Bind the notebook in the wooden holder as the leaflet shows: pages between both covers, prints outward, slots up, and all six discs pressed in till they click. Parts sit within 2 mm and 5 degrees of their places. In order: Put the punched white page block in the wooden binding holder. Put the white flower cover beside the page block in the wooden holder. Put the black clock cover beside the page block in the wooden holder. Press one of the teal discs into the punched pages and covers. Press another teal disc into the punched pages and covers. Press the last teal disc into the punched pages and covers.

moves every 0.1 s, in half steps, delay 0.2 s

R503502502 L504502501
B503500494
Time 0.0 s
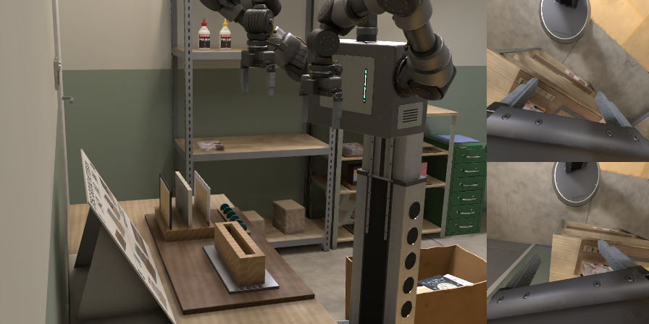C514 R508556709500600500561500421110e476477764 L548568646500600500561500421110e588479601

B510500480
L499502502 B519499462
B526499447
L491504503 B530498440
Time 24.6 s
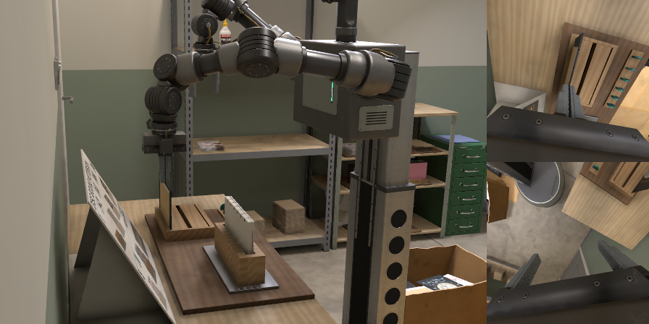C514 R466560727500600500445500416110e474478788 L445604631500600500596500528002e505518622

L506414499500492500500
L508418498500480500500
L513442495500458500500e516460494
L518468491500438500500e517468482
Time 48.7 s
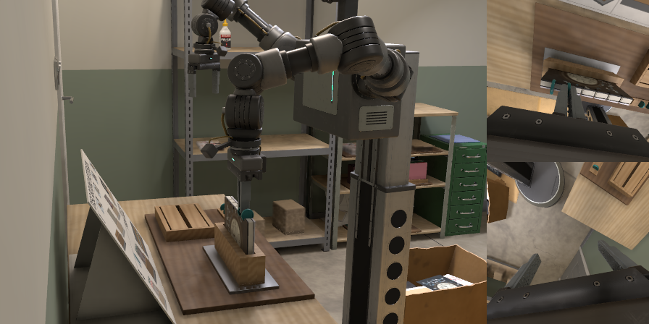C514 R466559727500600500445500416110e474478788 L497600557500600500472500596004e555511567

L500500500500500500510
hold
hold
L500500500
L500500500
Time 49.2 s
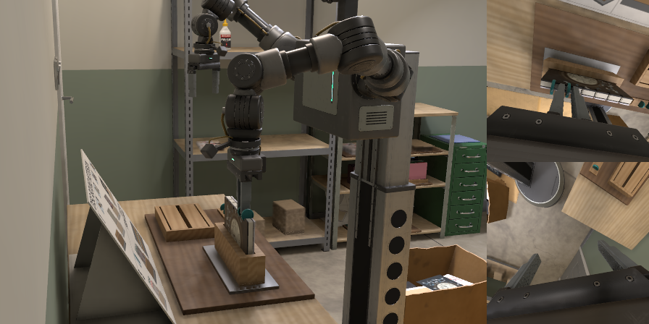C514 R466559727500600500445500416110e474477788 L497600557500600500472500596014e555511567

L500496500
L500488500
L502474501
L501458503
L499456512500500500503
L497470529
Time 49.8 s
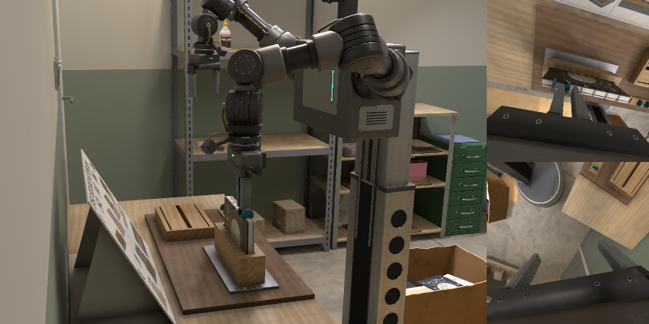C514 R466559727500600500445500416110e474477788 L497597557500600500472500596014e555510568

L495490554
L491504581
L491510600
L488514610
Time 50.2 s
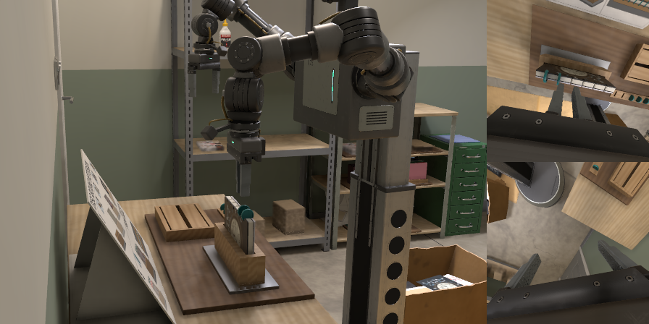C514 R466559727500600500445500416110e474477788 L496592567500600500472500596017e555506569

L488514615e469496518
L489516616e460496524
L490518611e456500526
L490526611e450510527
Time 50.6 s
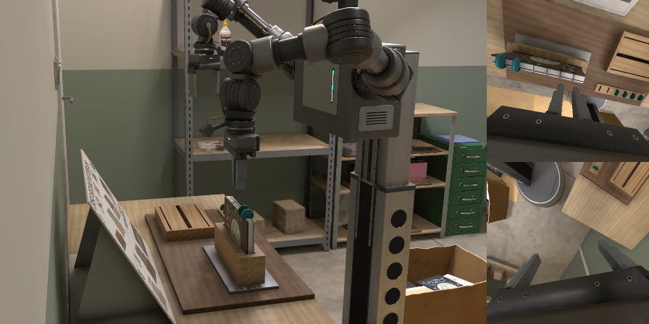C514 R466559727500600500445500416110e474477788 L494595586500600499472501596017e551507571

L494536609e445516531
L497546604e443522534
L498552603
L500556601
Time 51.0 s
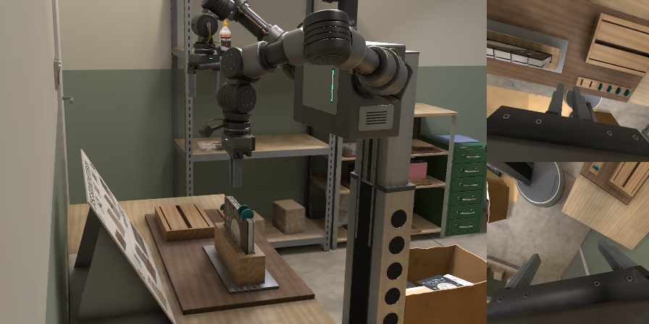C514 R466559727500600500445500416110e474477788 L492601608500600499472501596017e541508577

L498558600
L499560598
L500558587
L499558562
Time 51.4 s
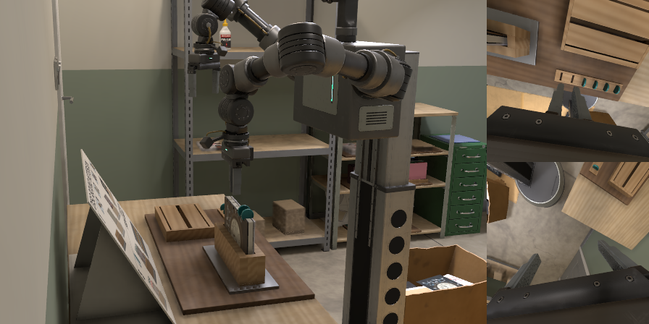C514 R466559727500600500445500416110e474477788 L492614631500600499472501596017e525517588

L499556538
L502544516e486528510
L501526503e494514506
L501512498
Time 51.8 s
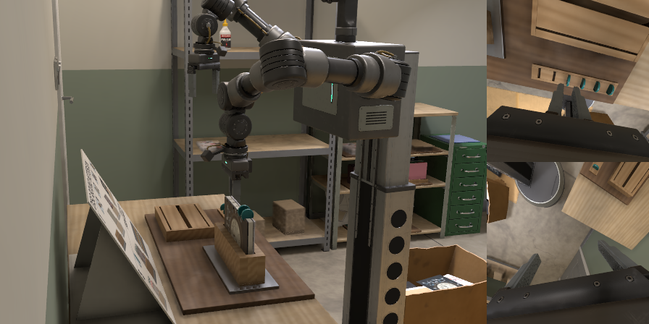C514 R466560727500600500445500416110e474477788 L492624640501600500472500596017e519524594

hold
hold
hold
L500506500
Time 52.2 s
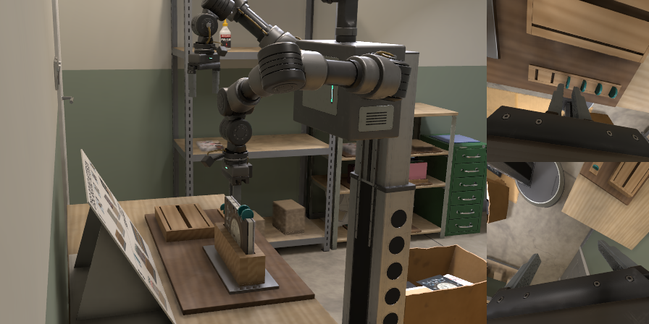C514 R466559727500600500445500416110e474478788 L492626640500600500472500596017e518526594

L500516500
L500530500
L500538500
L500536500
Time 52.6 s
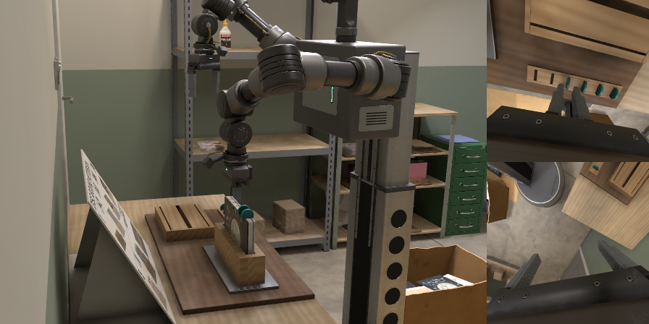C514 R466559727500600500445500416110e474478788 L492628640500600500472500596017e518527594

L500524500
hold
hold
L500500500
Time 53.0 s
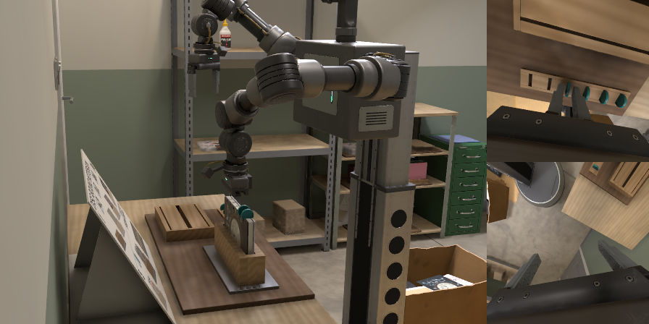C514 R466559727500600500445500416110e474478788 L492634640500600500472500596017e517532595

L500500500500500500483
hold
hold
hold
hold
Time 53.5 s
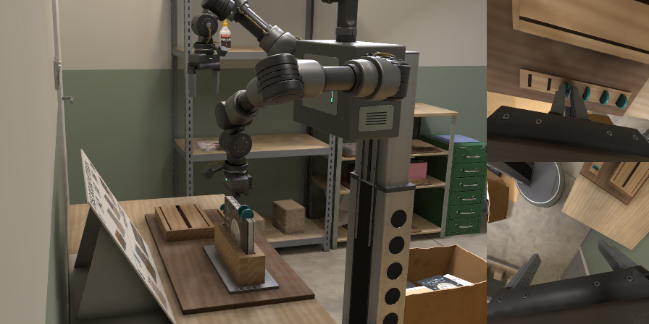C514 R466559727500600500445500416110e474478788 L492634640500600500472500596005e517532595

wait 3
L500488500
L501472498
L499446490
L498426477
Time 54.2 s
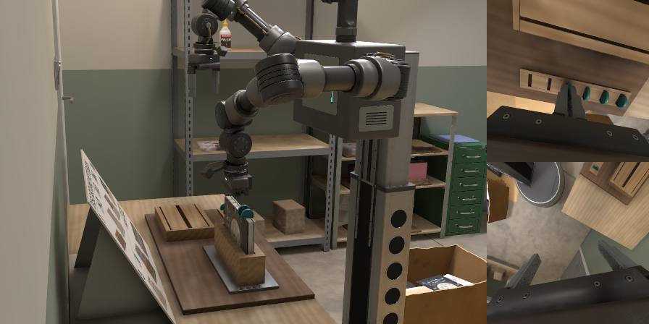C514 R466560727500600500445500416110e474478788 L492633640500600500472500596004e517531595

L496418449e538432465
L495420425
L492422408
L492424405500500500500
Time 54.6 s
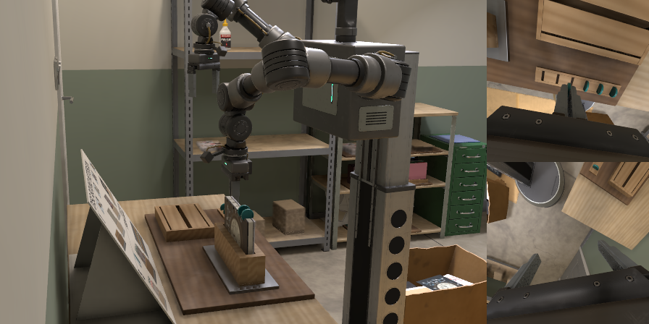C514 R466559727500600500445500416110e474477788 L491619633500600500472500596004e524519588

L493424403
L494426405
L497436401
L499448393e552470473
